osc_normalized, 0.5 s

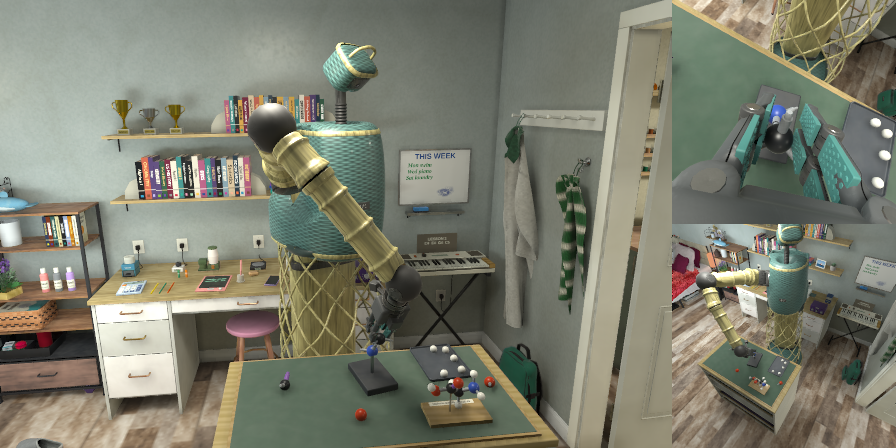R 597 -184 176, -59 8 -80, 14 99 0, 30. Camera 1572 -811 769, -86 44 -25, 46 89 -1

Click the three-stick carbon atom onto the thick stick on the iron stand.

[-0.034, -0.016, -0.057, 0.004, -0.055, -0.011, 1.00]
